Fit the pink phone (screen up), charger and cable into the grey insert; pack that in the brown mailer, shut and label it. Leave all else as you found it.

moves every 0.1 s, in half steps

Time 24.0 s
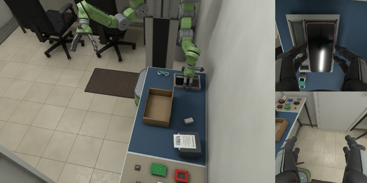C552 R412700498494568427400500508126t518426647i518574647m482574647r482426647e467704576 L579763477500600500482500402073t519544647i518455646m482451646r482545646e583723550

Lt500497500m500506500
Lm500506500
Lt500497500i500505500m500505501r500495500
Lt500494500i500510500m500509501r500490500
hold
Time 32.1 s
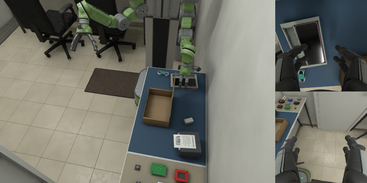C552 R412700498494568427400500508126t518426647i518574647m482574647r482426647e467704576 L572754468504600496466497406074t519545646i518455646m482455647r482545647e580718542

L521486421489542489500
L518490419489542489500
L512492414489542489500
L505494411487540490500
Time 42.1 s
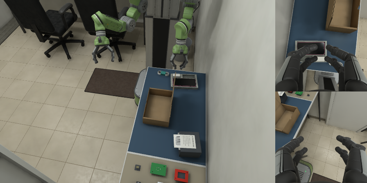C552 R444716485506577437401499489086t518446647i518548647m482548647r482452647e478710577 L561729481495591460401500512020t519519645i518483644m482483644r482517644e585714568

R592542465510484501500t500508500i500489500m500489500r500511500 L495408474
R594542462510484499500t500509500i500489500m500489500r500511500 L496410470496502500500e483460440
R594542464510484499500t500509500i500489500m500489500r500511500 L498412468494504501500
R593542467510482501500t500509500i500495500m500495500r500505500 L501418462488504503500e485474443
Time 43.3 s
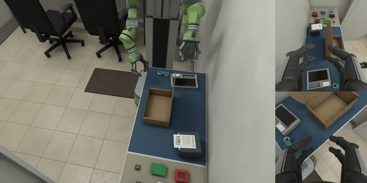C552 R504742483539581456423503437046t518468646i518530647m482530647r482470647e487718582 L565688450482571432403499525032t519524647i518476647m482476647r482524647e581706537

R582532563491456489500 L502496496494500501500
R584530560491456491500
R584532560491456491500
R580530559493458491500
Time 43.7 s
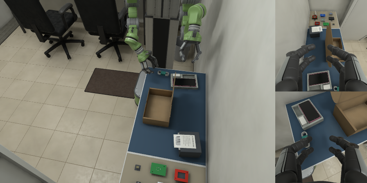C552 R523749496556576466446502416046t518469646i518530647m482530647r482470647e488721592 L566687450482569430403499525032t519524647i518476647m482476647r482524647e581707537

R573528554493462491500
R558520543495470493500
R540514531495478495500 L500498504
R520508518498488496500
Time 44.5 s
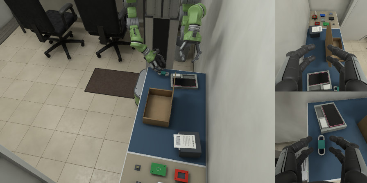C552 R536754506567571478468500405046t518469646i518530647m482530647r482470647e488722596 L566687450482569430403499525032t519524647i518476647m482476647r482524647e581707537

R510514499
R518528496
R521536493
R523538493
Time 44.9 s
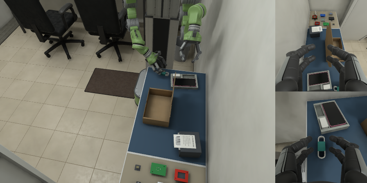C552 R540759505567571478468500405046t518469646i518530647m482530647r482470647e487724594 L566687450482569430403499525032t519524647i518476647m482476647r482524647e581707537

R520534496500500498500
R514524498
R506514501500500500500
R502504502
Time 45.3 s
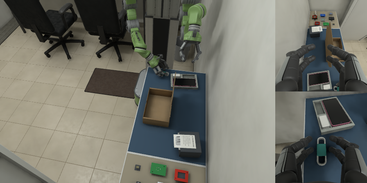C552 R543765504567571478469500405046t518469646i518530647m482530647r482470647e487725593 L566687450482569430403499525032t519524647i518476647m482476647r482524647e581707537

hold
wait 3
R500496500
R502496500
hold
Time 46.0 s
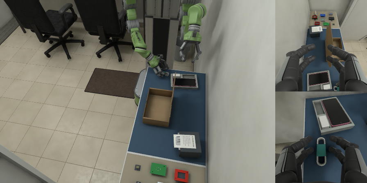C552 R543764504567571478469500405046t518469646i518530647m482530647r482470647e488725593 L566687450482569430403499525032t519524647i518476647m482476647r482524647e581707537

hold
hold
Rt500505500i500495500m500495500r500505500
Rt500510500i500489500m500489500r500511500
Rt500502500i500495499m500495499r500505499
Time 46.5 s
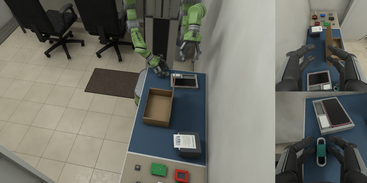C552 R543764504567571478469500405033t518475646i518524647m482524647r482476647e488725593 L566687450482569430403499525032t519524647i518476647m482476647r482524647e581707537

Rt500511497i500482495m500482495r500518495
Rt500503500i500497500m500497500r500503500
Rt500503501i500498501m500502501r500498501
Rt500500501i500499500m500496499r500504499
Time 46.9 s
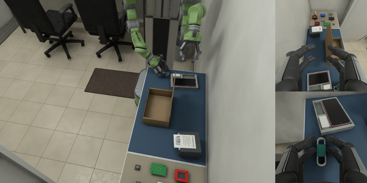C552 R543764503567571478469500405023t518479646i518518646m482522646r482478646e488725593 L566687450482569430403499525032t519524647i518476647m482476647r482524647e581707537

Rt500511496i500483493m500480493r500520493
Rt500521490i500470485m500468485r500532485
Rt500516493i500479490m500473488r500527488
Rt500491504i500516506m500501501r500499501
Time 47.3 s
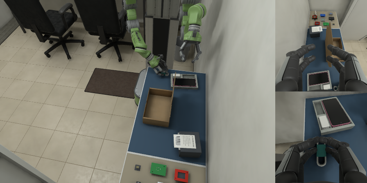C552 R543764504567571478469500405000t518491642i518502639m482519646r482481646e488725593 L566687450482569430403499525032t519524647i518476647m482476647r482524647e581707537

Rt500490505
hold
hold
R504478500500498500500
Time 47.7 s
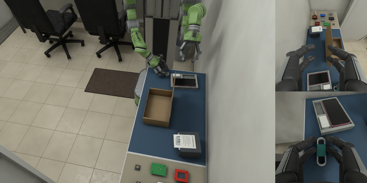C552 R543764504567571478469500405022t518481647i518519646m482521647r482479647e488725593 L566687450482569430403499525032t519524647i518476647m482476647r482524647e581707537

R512454499i500501501m500498500r500502500
R533440492500494500500
R559444487500490500500
R580464480500486500500m500497500
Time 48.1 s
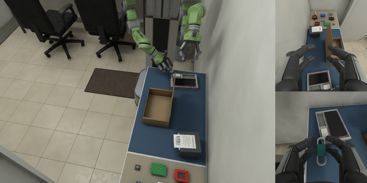C552 R552753501568571482474500403023t518481647i518520647m482521647r482479647e489723587 L566687450482569430403499525032t519524647i518476647m482476647r482524647e581707537

R594486477500486500500r500503499
R598498474500486498500m500497499
R598502476500486498500
R596502476498488500500r500503499
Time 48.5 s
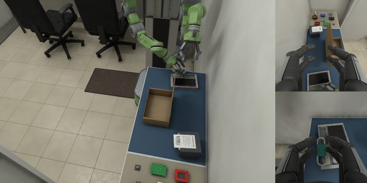C552 R573753496570571490484501401023t518481647i518520647m482520647r482479647e496721573 L566687450482569430403499525032t519524647i518476647m482476647r482524647e581707537

R590500477498488500500m500497499
R573498483500490498500r500504499
R551500488500494498500m500496499
R526502495m500496498
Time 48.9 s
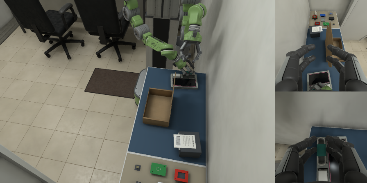C552 R587753492570571494490501400023t518481647i518520647m482520647r482480647e504718562 L566687450482569430403499525032t519524647i518476647m482476647r482524647e581707537

hold
R498498502498500500500r500504499
Rm500496499
hold
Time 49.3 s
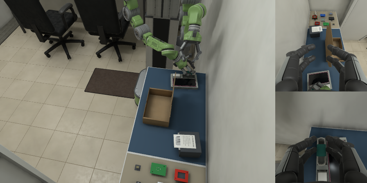C552 R588753492570571493490500400023t518481647i518520647m482520646r482480647e505718562 L566687450482569430403499525032t519524647i518476647m482476647r482524647e581707537

R498502502r500505499
R498510500500498500500m500495499
R496520498r500505498
R496522498
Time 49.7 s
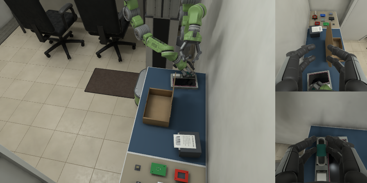C552 R587756491570571494491500400023t518481647i518520647m482520647r482480647e505718562 L566687450482569430403499525032t519524647i518476647m482476647r482524647e581707537

R498520500 L498498502
R500518502
R498516502
R498508502m500494499r500505499
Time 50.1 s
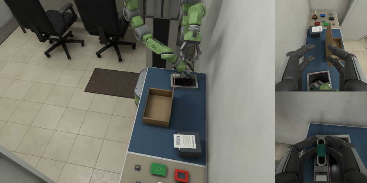C552 R587760491570571494491500400023t518481647i518520647m482520647r482480646e505719562 L566687450482569430403499525032t519524647i518476647m482476647r482524647e581707537

R498502502
Rm500494498
hold
hold
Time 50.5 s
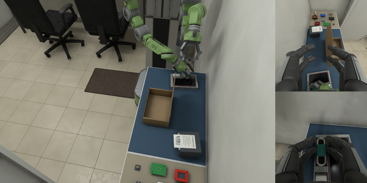C552 R587760491570571494491500400023t518481647i518520647m482520647r482480647e505720562 L566687450482569430403499525032t519524647i518476647m482476647r482524647e581707537

Rm500494498r500506498
hold
hold
R496498502r500507498
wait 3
Rt500495500i500505500m500499499r500502499
Rt500493500i500506500m500502499r500499499
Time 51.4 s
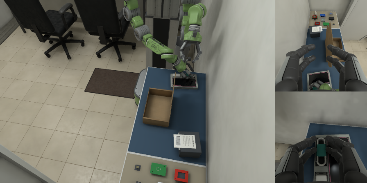C552 R587760491570571494491500400024t518480647i518520647m482520647r482480647e505720562 L566687450482569430403499525032t519524647i518476647m482476647r482524647e581707537

Rm500503499r500498499
Ri500503500m500503499r500497499
Rm500503499r500496500
Rm500503501
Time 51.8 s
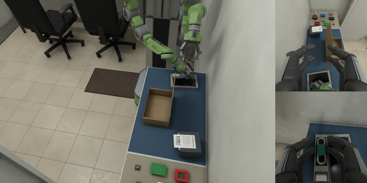C552 R587760491570571494491500400035t518474647i518526647m482523645r482477646e504720562 L566687450482569430403499525032t519524647i518476647m482476647r482524647e581707537

Rm500503501r500497501
hold
Rm500503501
hold
Rm500503501
R500494502t500495500i500505500m500509501r500495500 L498494502
R500484502t500490500i500511500m500516501r500489500 L498486504498500500500
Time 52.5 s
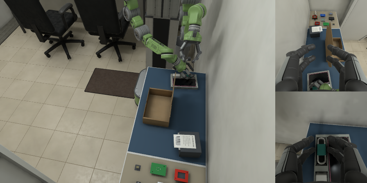C552 R587759491570571494491500400037t518473647i518526647m482526646r482473647e505720562 L566687450482569430403499525032t519524647i518476647m482476647r482524647e581707537

R498476500t500485500i500515500m500519500r500485500 L501476506494500501500
R496470500500498504500t500483500i500518500m500517500r500482500 L501468508492500501500
R496472500501500508500t500482500i500519500m500516500r500481500 L501460510490500501500
R496484500501500510500t500482500i500519500m500516500r500481500 L499452510488500501500
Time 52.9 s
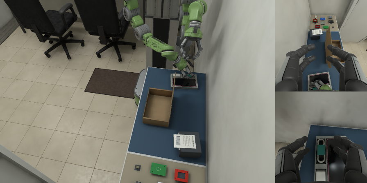C552 R587754491568573494491500400076t518453647i518546647m482547647r482454647e505717561 L566681450481565427403500525032t519524647i518476647m482476647r482524647e581706536

R496496498501500510500t500481500i500519500m500517500r500481500 L499452510488500503500
R496498497501500510500t500482499i500518499m500518499r500482499 L499458510490500503500
R494498497499500510500t500487500i500517499m500517499r500484499 L501468508492500501500
R492500497500500514500i500511499 L501474506494500501500
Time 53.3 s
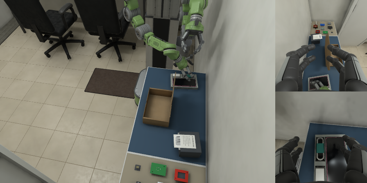C552 R586754490563578495491500400122t518431647i518569647m482569647r482432647e507716559 L566672452480559422403500525032t519524647i518476647m482476647r482524647e581703535

R491500495502500516500t500495500m500505500 L498482504496502500500
R491496493502500518500
R489498493500500520500 L498498502498500500500
R489498493500500520500
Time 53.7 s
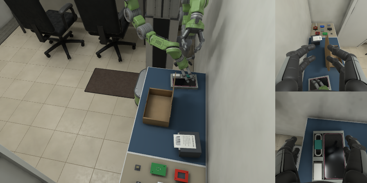C552 R583754488552585496491500400126t518426647i518574646m482574647r482426646e510712556 L566670452479558421403500525032t519524647i518476647m482476647r482524647e581703534

R491498495502500520500 L498498504
R491500495502500520500
R489500495500500518500
R489498495500500518500
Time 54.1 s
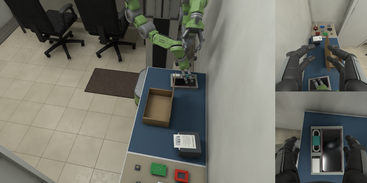C552 R581755487539592497492500400126t518426647i518574646m482574647r482426646e514708552 L567670452479557421403500525032t519524647i518476647m482476647r482524647e581703534

R491498493500502520500
R491500493502502520500
R489500495502500520500
R489498495500500518500
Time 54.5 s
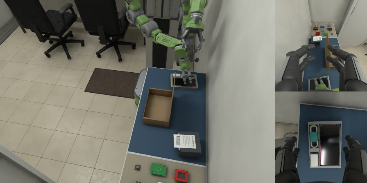C552 R579755485526597498491501400126t518426647i518574646m482574647r482426646e518704549 L567670452479558421403500525032t519524647i518476647m482476647r482524647e581703534

R491498493500500518500
R491498493502500520500
R491500495502500520500
R491500495500500516500
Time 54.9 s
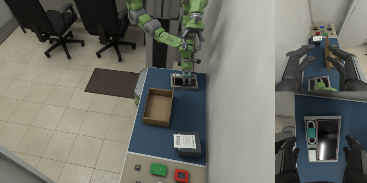C552 R577755483512599500491501400126t518426647i518574646m482574647r482426646e523699545 L566670452479558421403500525032t519524647i518476647m482476647r482524647e581703534

R492500497500500514500
R494496499499500512500
R494498499501500510500
R494500499501500508500
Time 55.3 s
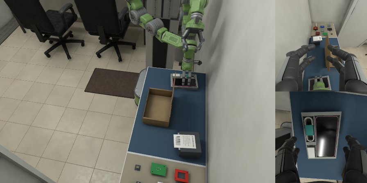C552 R575755482503600500491501400126t518426647i518574646m482574647r482426646e526696543 L567670452479558421403500525032t519524647i518476647m482476647r482524647e581703534

R496498498501500506500
hold
R498498502
hold
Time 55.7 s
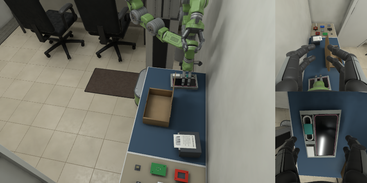C552 R575756482500600501491501400126t518426647i518574646m482574647r482426646e527695542 L567670452479558421403500525032t519524647i518476647m482476647r482524647e581703534

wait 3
L496498502
hold
L497498504
hold
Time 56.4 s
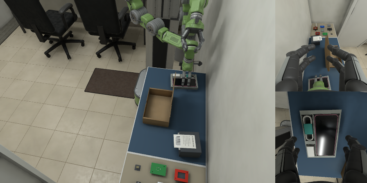C552 R575756482500600501491501400126t518426647i518574646m482574647r482426646e527695542 L566670452479558421403500525032t519524647i518476647m482476647r482524647e581703534

hold
R498514502498500500500
R498532502
R497542504
